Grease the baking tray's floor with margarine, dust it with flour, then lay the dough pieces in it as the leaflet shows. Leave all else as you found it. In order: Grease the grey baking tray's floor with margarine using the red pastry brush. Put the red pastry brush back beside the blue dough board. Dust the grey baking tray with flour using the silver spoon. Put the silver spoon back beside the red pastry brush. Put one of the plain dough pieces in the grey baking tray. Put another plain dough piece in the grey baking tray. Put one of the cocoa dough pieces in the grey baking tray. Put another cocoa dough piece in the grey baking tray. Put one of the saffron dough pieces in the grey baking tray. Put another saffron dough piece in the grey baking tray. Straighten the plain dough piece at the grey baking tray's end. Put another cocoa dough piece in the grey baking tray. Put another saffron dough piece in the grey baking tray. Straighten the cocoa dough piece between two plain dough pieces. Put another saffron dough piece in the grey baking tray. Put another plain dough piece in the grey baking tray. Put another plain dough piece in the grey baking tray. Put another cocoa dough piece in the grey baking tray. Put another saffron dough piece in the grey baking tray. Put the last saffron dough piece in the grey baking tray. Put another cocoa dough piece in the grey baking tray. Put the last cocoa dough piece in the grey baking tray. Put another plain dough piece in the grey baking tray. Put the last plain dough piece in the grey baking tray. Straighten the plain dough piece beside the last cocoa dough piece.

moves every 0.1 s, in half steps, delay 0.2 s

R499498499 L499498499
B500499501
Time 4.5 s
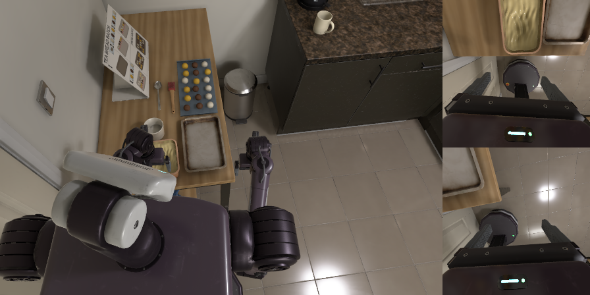C561 R533767370500600500600500505110e524716280 L439750365500600500600500505110e423716279

B500497504
L500500497 B499493508
B498490511
B498486515
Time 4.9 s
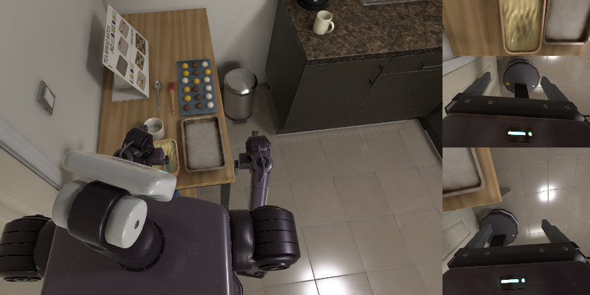C561 R533767371500600500600500506110e525716281 L439750364500600500600500506110e424715279

B498483519
B497480523
R501500499 B497477526
B497473530
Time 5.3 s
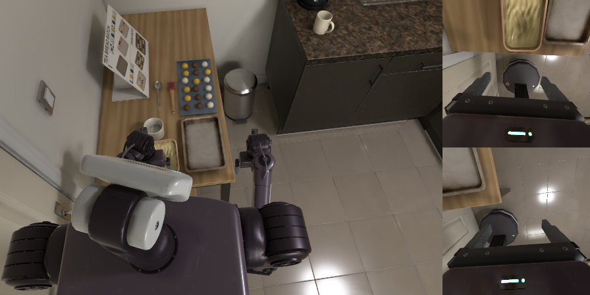C561 R534767373500600500599500511110e530716283 L440750362500600500599500511110e429715276

B497470533
B496468537
B496465540
B496462543
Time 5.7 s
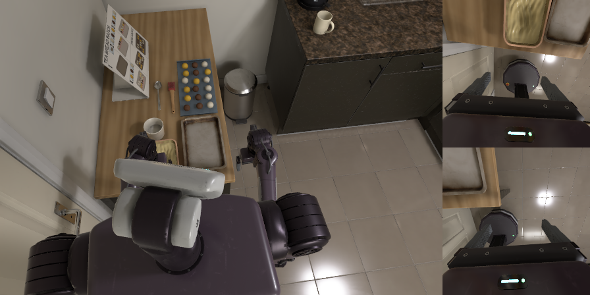C561 R535767378500600500598500521110e539716287 L443750358500600500598500521110e439715271

B496459546
B495456549
B495454552
B495452555
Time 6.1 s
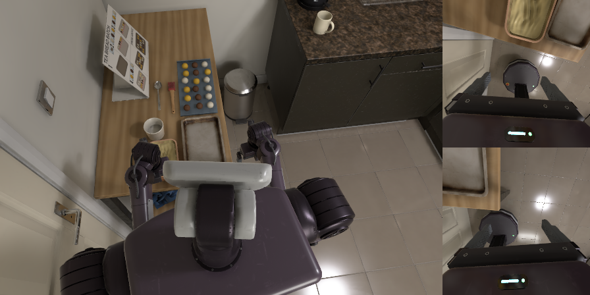C561 R535767385500600500594500534110e551716296 L447750352500600500594500534110e454715266

B495449557
B495447559
B495445562
B495444564
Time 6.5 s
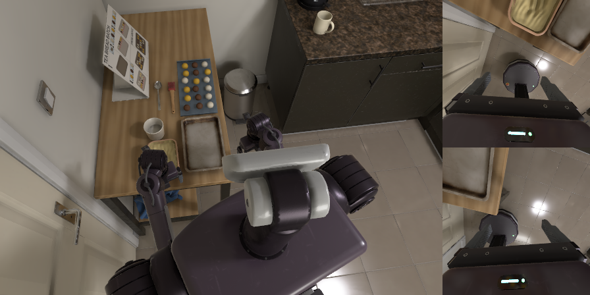C561 R535767394500600500587500550110e565716308 L453750346500600500587500550110e475715263

B495442566
B495440568
B495438569
B495437570
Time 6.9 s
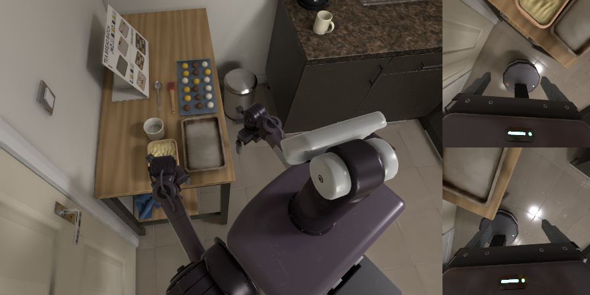C561 R532767404500600500575500566110e579716326 L461750341500600500575500566110e499715264

B495437572
B494436573
B494435574
B495434574
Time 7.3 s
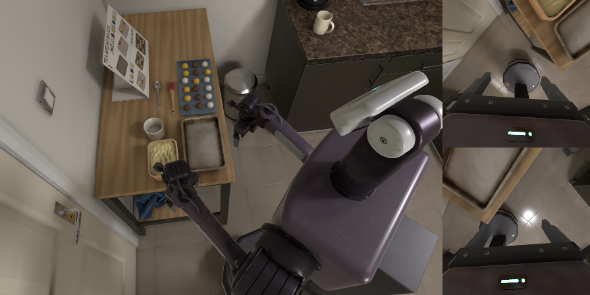C561 R527767414500600500559500581110e589716348 L472750338500600500559500581110e525715270

B495434574
B495434574
B495434575
B495434574
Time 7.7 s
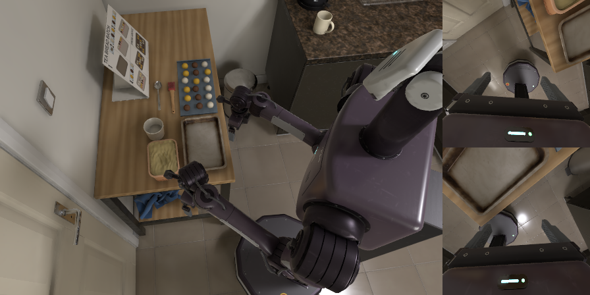C561 R519767423500600500539500592110e595716374 L483750336500600500539500592110e550715283

B494434574
B494434574
B495435573
B495436572
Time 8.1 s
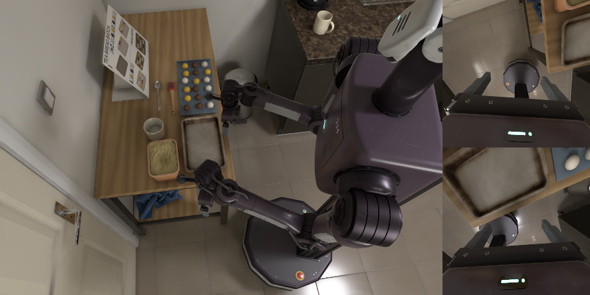C561 R509767431500600500517500599110e595716400 L494750337500600500517500599110e572715301

B495438571
B495439569
B495440568
B495441567
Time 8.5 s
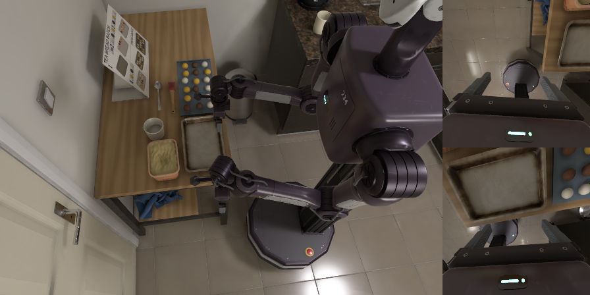C561 R498767435500600500494500600110e589716424 L505750341500600500494500600110e589715323

B494443564
B494444562
B495447560
B496449558
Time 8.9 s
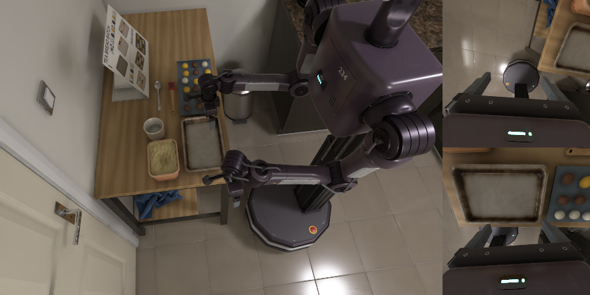C561 R488767437500600500474500597110e579716445 L513750346500600500474500597110e599715346

B495451556
B495453553
B496456550
B496458547
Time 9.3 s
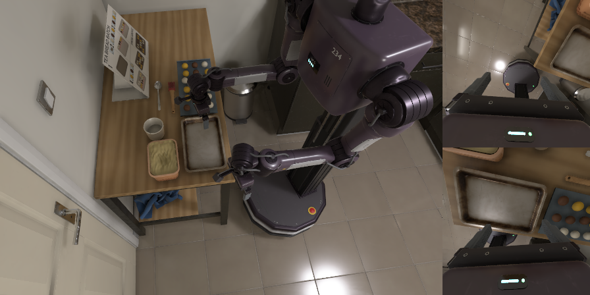C561 R478767437500600500457500590110e566716461 L520750352500600500457500590110e605715368

B495461544
B496464541
B496467538
B496469534
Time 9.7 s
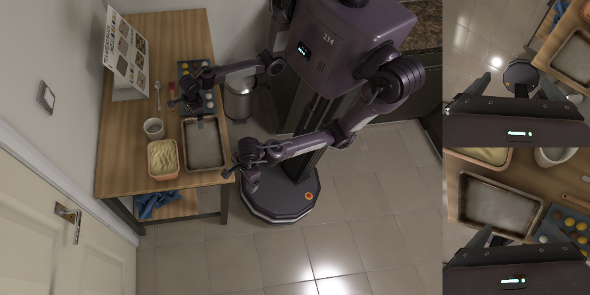C561 R471767436500600500445500583110e554716473 L524750358500600500445500583110e606715386

B497472531
B497476528
B497479524
B498482520
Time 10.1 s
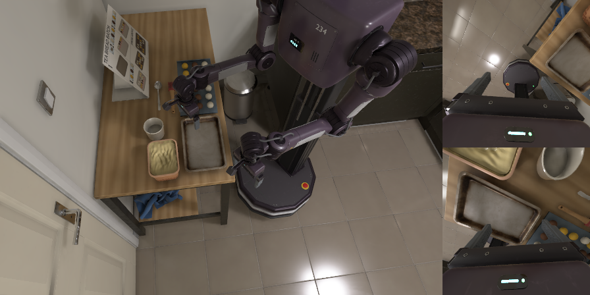C561 R466767435500600500436500577110e544716480 L527750362500600500436500577110e605715399

B498485517
B498489513
B499492509
B500496505
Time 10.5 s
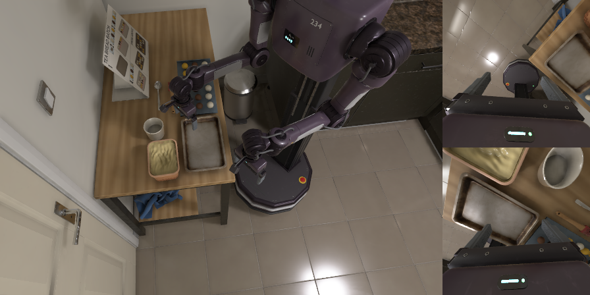C561 R463767433500600500432500573110e538716484 L528750365500600500432500573110e604715407

hold
hold
hold
hold
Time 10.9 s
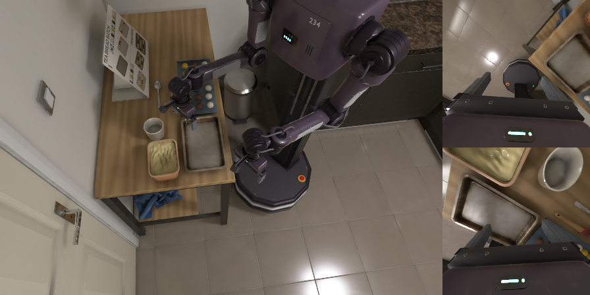C561 R462767433500600500431500572110e536716485 L528750365500600500431500572110e604715409

hold
R489516521497484503460 L518538487492500515500
R476532543494468505460 L534576469486500529500
R471540561494464505460 L545588463483502534500
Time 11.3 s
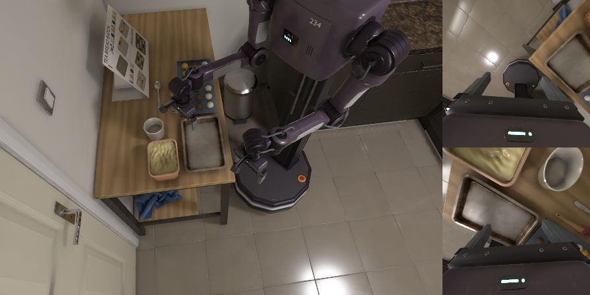C561 R462767433500600500430500571110e536716485 L528751365498600499431499572110e604715409

R466540570494464505500 L543586464481502536500
R463532579496464504460 L543588464481500533500
R462520583499462501460 L541584468482498527500
R464508586503462497470 L536552484483496508500
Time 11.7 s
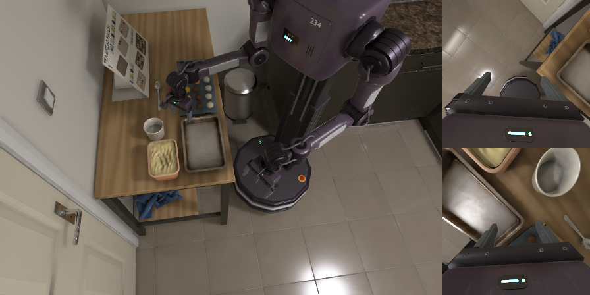C561 R455777447497600495413500549075e538716486 L537771357474596487433492573110e626715410

R468500585504464496500 L527514503487494485500
R470500581504464496500 L515482514494494473500
R472502574504464496500 L511466512502494466500
R475506565504464499500 L515466492513496467500
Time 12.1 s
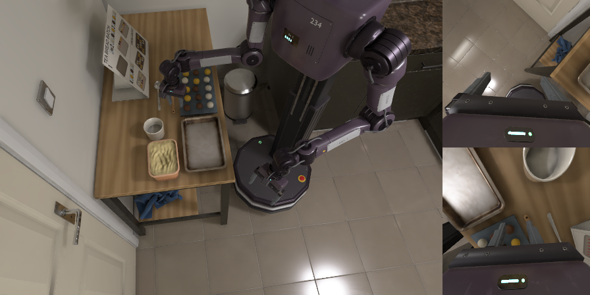C561 R447778466501600496402502522040e533716485 L544779355475594476431500572110e640711402

R477516555503464503500 L526474469523498471500
R479534548503466506500 L540490443531500480500
R482546540503470506500 L545504430533502489500
R492530524501482501500 L529508458523502496500
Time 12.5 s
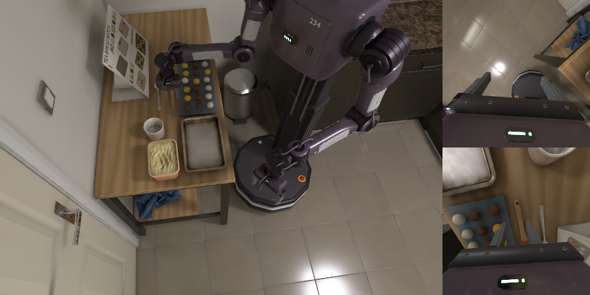C561 R441782479501600499400501494040e525715489 L548773350497599487430508571110e629715403

L511504488
R504498499 L507500496
hold
R504504502500500503494
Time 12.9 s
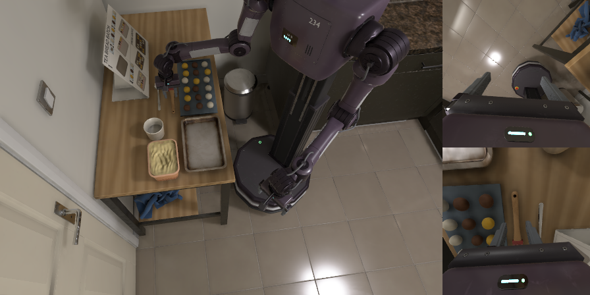C561 R439787483501600500402501482040e521714497 L552774343501600500431500572110e614716408

R503540503501504501500
R503574506500506500500 L500500500
R501566507500504500500
R501538504
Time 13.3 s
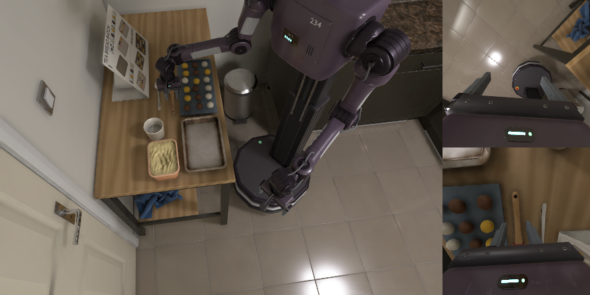C561 R439794484500600500401500484040e521714500 L553774342501600500431500572110e615716408

R503518500
R504510499
hold
R503502500
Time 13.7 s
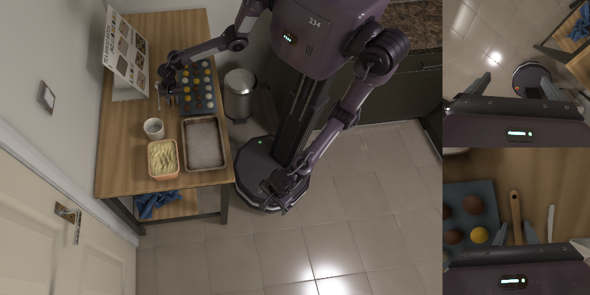C561 R439802485500600500401500486034e518712502 L553774342501600500431500572110e615716407

hold
R503502500500500500466
hold
hold
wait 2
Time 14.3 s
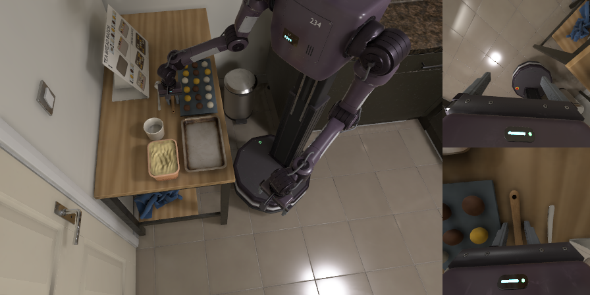C561 R439802485500600500401500486034e517712502 L553774342501600500431500572110e615716407

hold
hold
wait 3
R503474500500500500504
R502442496499502501500
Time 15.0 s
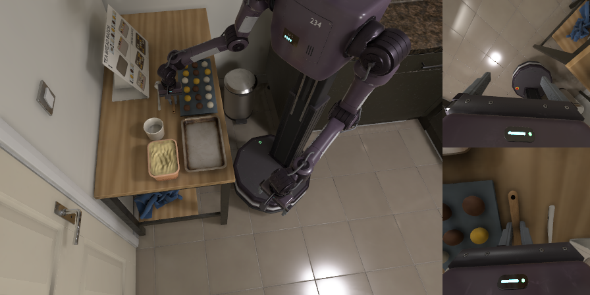C561 R439802485500600500401500486015e517712502 L553774342501600500431500572110e615716407

R496416477496508504500
R494408457494516505500
R489414434491526508500
R482428417488532511500
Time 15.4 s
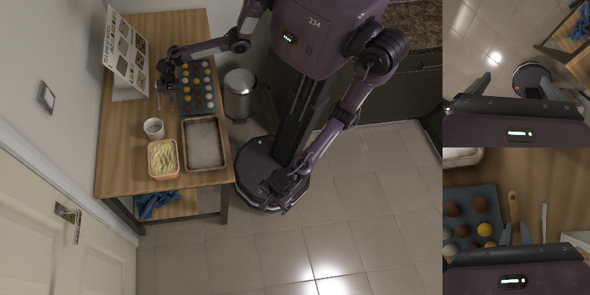C561 R439792483498600498401498488015e522714500 L552774343501600500431501572110e615716407

R481438407485532513500
R484442401484530515500
R487446399482528516500
R490448399481528517500
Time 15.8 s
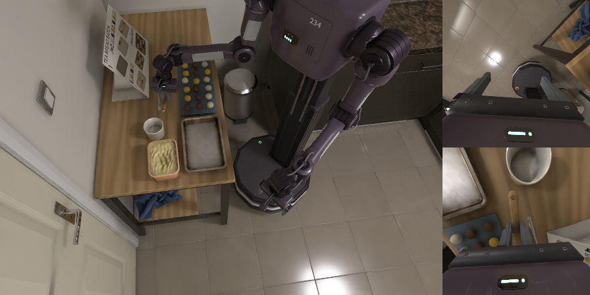C561 R435775465489599491401490511016e526716488 L553774342501600500431500572110e615716407

R493452396479526519500
R496454394478524520500
R497456395478524520500
R499458394478524520500e488498519
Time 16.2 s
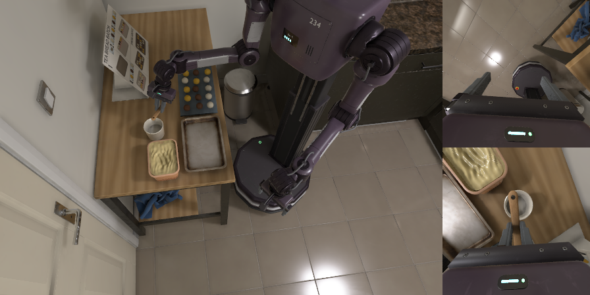C561 R432764442474595481408481534016e529716486 L553774342501600500431500572110e615716407

R501460397476524521500
R503460398475522520500
R504462402474520518500
R504464408472518520500
